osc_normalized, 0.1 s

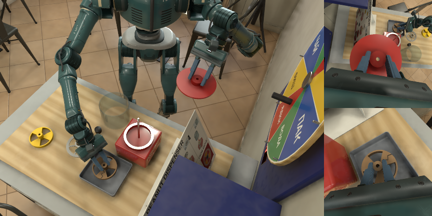R 692 -202 68, 47 43 -77, 68 -74 0, 23. L 522 146 402, 45 -34 -83, -60 -80 0, 39. Base. Camera 1078 -46 1037, -56 8 -82, 5 100 6

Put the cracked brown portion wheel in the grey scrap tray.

[0.004, 0.003, -0.043, 0.000, 0.000, 0.000, 0.99, 0.000, 0.000, 0.000, 0.000, 0.000, 0.000, 0.46, 0.000, 0.000, 0.000]
